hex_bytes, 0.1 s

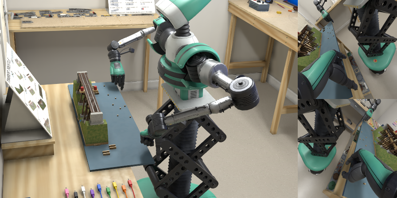R -98 967 2026, 6 100 2, 27 0 -96, 14, tips 15 27 124, 15 67 126, 6 44 74, -10 40 66, -22 39 60. L 79 967 1419, 5 100 1, 28 0 -96, 67, tips 16 9 124, 15 -102 125, 6 -43 74, -10 -40 66, -22 -39 60. Base. Camera 981, 3 46 89, 100 -6 0

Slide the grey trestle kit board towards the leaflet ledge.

7E78007F7800800800DC58008008008008008008008008008008008008008008007DA8017F68008008004E1800800800800800800800800800800800800800800800800800800
